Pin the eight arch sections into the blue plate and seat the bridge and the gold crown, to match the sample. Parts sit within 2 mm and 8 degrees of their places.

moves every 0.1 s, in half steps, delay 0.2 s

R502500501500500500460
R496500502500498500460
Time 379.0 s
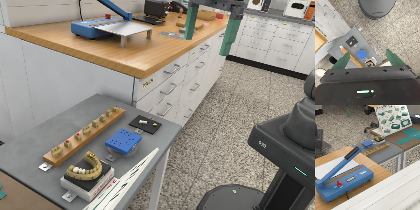C529 R533531379500600500554500416110e620443390

R483502504500494500460
R458510512500488500500
R433524519500482500460
R412544525500474500460
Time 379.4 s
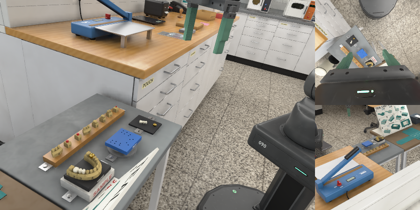C529 R530531380500600500557500418081e618443389

R403562527500470500460
R399582529502470501472
R399596529500470503500
R397610527499470502500
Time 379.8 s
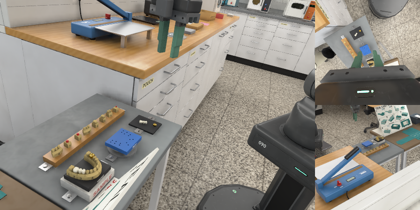C529 R510542385501600500572499431026e599448387

R397624530500470503500
R401632528500472503500
R410632525500474503500
R431608519500478503500
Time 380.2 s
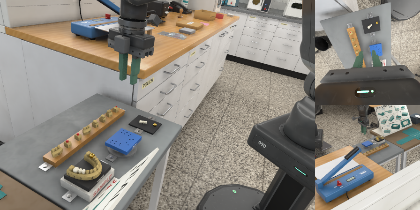C529 R487568392501600500586499449026e572463386

R458572512500486503500
R480534504500494503500
R494510500
hold
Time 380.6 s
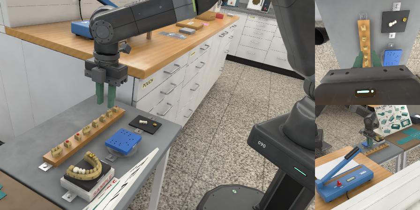C529 R474589396501600500592499461026e553480387

hold
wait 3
R504496498
hold
hold
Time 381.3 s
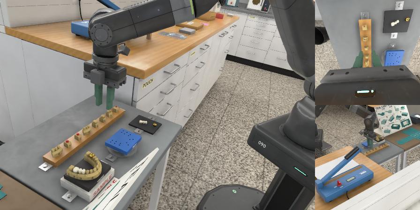C529 R473589396500600500592500461026e552482387

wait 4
R499506502
R497516503500498500500
R497522503
R500524503
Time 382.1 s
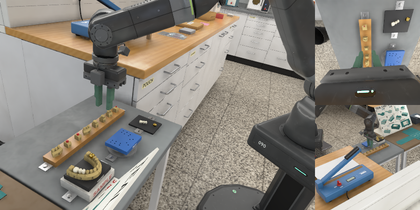C529 R473590396500600500592500462026e552482387

R502528501
R502530501
R502530501
R503524500
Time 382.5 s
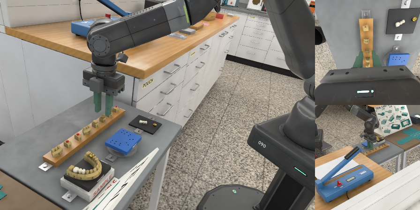C529 R472596396500600500593500462026e549485387

R503516500
R501508498
hold
R503500500
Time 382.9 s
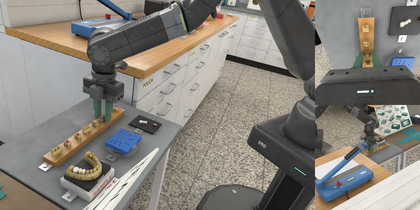C529 R472601397500600500593500462026e547488387

R503498500500500500474
hold
hold
hold
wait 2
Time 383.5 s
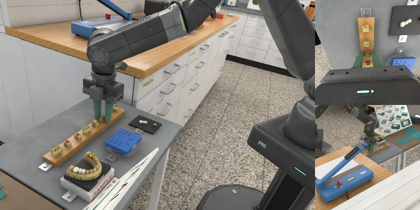C529 R472602396500600500593500462026e547488387

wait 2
R503492500
R503486500
R503476500
R501470498
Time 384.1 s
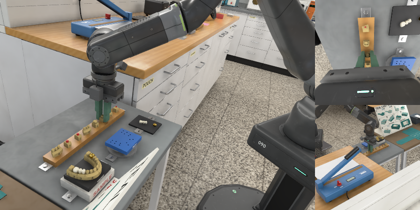C529 R472601396500600500593500462015e547488387

R502462494500506500500
R506458490500516500500
R513462479500534500500
R517470468500550500500
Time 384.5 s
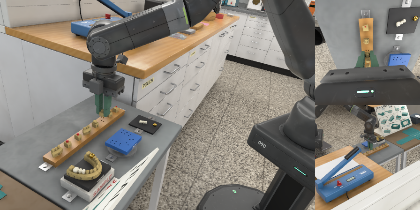C529 R472595396500600500592500461015e549485387

R518478460500558500500
R520484459500564500500
R520490459500566500500
R520496459500566500500
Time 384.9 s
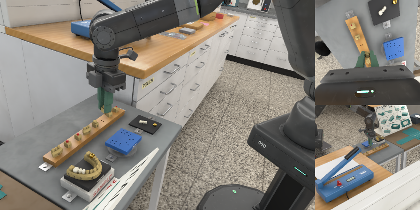C529 R475589390500600500573500432015e553480384

R521498457500566500500
R519498456500566500500
R520498459500566500500
R520498459500564500500
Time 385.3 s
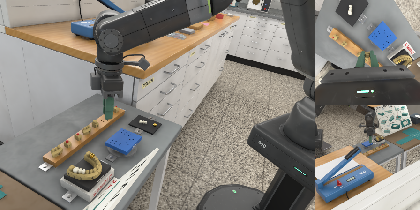C529 R479588381500600500531500405015e556478379

R518498460500562500500
R517500465500556500500
R514504475499540502500
R509510487499522502500
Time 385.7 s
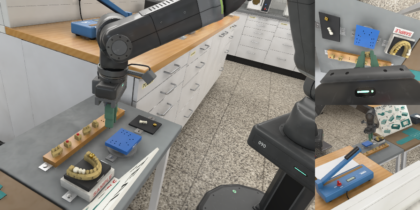C529 R483588372500600501483501402015e559476374

R504516495500510500500
R503516497
R501512498
R503506500
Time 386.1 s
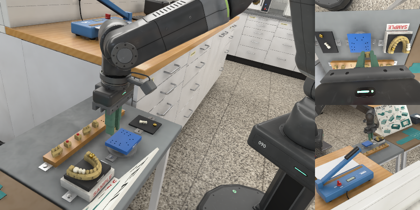C529 R485590368500600500463500407015e559476372

hold
hold
hold
hold
hold
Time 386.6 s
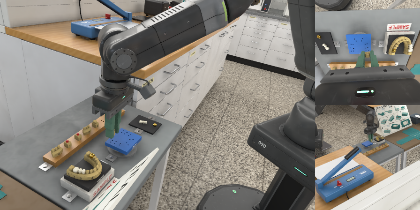C529 R485592368500600500463500407015e558477372

R502506501
R500512503
R502510501
R503506500
R503504500
R502504501
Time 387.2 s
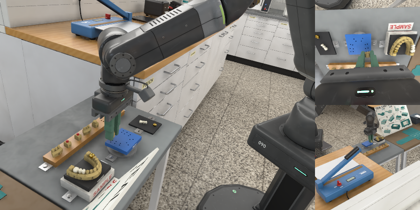C529 R484594368500600500463500407015e557478372

R502504501
R503506500
R501510498
R501510498
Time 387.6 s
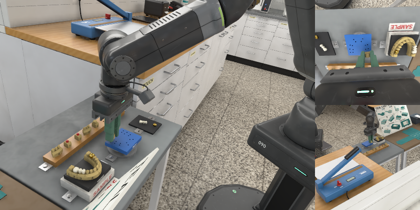C529 R484596368500600500463500407015e557479372

R502506501
hold
hold
R503502500500502500510
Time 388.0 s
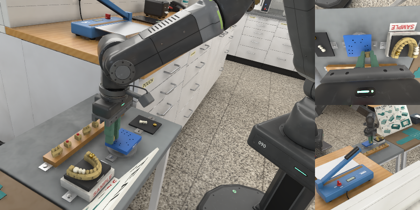C529 R484597368500600500463500407015e556480372

R503502500500502500506
R503502500500500500500
hold
hold
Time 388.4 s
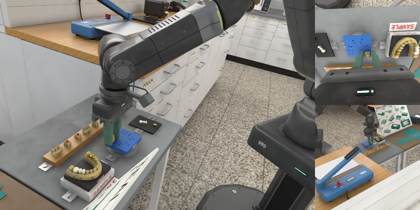C529 R484598368500600500462500407024e556480372

hold
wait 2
R500490500
R500482500
R503472500
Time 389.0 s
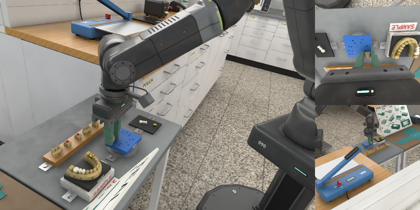C529 R485598368500600500462500407021e556480372

R503468500500498500500
R499472502500492500500
R492482503500482500505
R480490504500462500500
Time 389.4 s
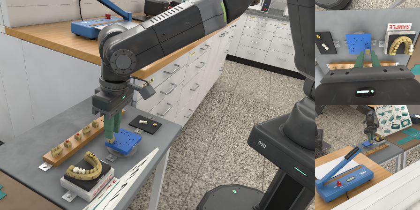C529 R484592368500600500464500407021e558478372

R472494505500444500500
R467496508500434500500
R464496508500428500500
R462500507500424500500
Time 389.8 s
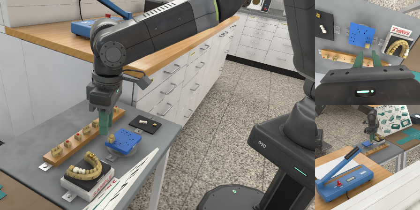C529 R479590369500600500496500400026e556479373

R462504507499424502500
R462512510499424502500
R462516510502426501500
R465518507502430501500
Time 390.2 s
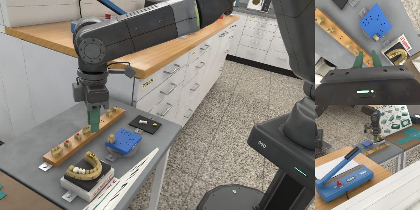C529 R470591371500600499551499414026e551485374

R469516505500438500500
R479510506500456500500
R489504504499474502500
R497498500499488502500
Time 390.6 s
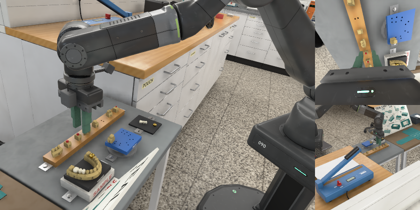C529 R463595373501600500586499448026e546493374

hold
hold
R501498498502500501500
hold
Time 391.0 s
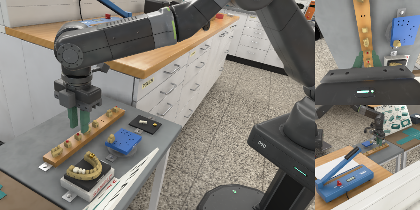C529 R462595373500600500590499456026e544495375

hold
R503510500
R503520500
R503524500
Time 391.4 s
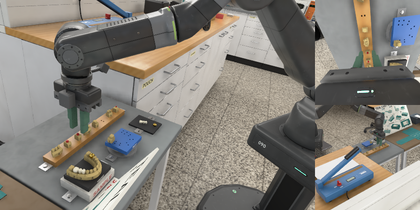C529 R461596373500600500590500456026e545495374

R503522500
R503518500
R503510500
hold
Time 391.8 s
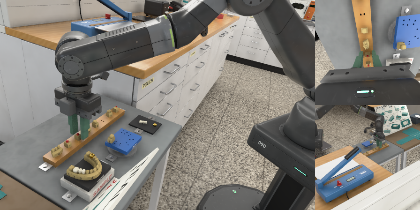C529 R462601373500600500590500456026e543497374

hold
R503498500500500500474
hold
hold
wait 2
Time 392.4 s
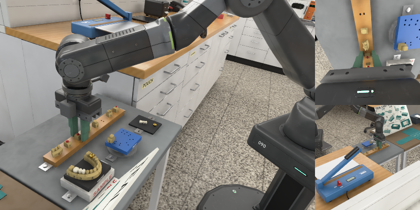C529 R462602373500600500590500456026e543498374

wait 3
R501492498
R501484498
R503474500
R503468500
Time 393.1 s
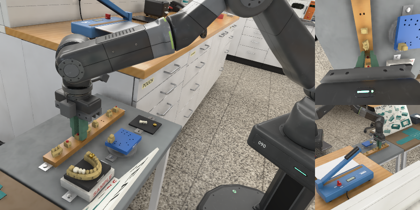C529 R462602373500600500590500456015e543498374

R507464498500508500500
R514462496500518500500
R526464494500534500500
R538470493500550500500
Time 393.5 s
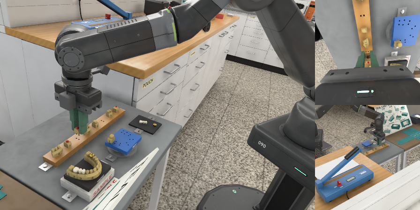C529 R462596373500600500589500453015e545495374

R545476491500562500500
R549484489500566500500
R550492488500568500500
R550496488500570500500
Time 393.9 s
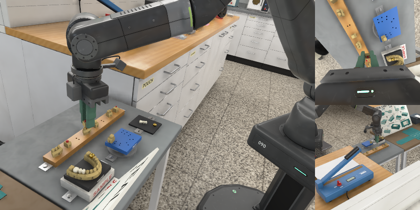C529 R469589371500600500567500426015e551486374

R549498489498570499500
R549498489498568499500
R548498491500564500500
R542498491500556500500
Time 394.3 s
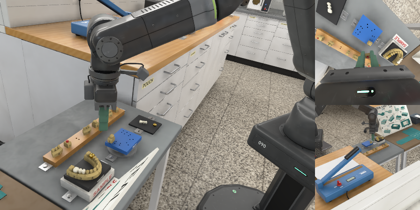C529 R479588369500600500520500402015e557479373

R529504494500540500500
R520512496501524498500
R510516498500512500500
R503516500
